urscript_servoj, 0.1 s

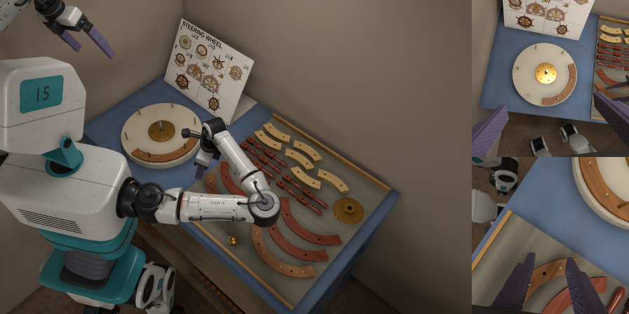R joints 95 84 -89 129 -77 84 -40, 333 -289 125, 3 23 -97, 100 -9 1, 46. L joints 142 18 -84 65 -55 106 -131, 417 51 529, 27 -25 -93, -23 -95 19, 128. Torso joints 360. Base. Camera -451 -595 1311, 59 14 -80, 23 -97 0
servoj([1.6655, 1.4645, -1.5462, 2.2558, -1.3444, 1.4714, -0.6925]) # right
rq_move(164) # right
servoj([2.4784, 0.3222, -1.4732, 1.1430, -0.9581, 1.8484, -2.2889]) # left
rq_move(0) # left
set_torso([0.360])
set_base([0.000, 0.000, 0.0000])

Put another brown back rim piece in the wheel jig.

servoj([1.6178, 1.7495, -1.5613, 2.3014, -1.3349, 1.3905, -0.7318]) # right
servoj([2.4789, 0.3220, -1.4738, 1.1432, -0.9591, 1.8488, -2.2889]) # left
set_base([0.000, 0.000, -0.0002])
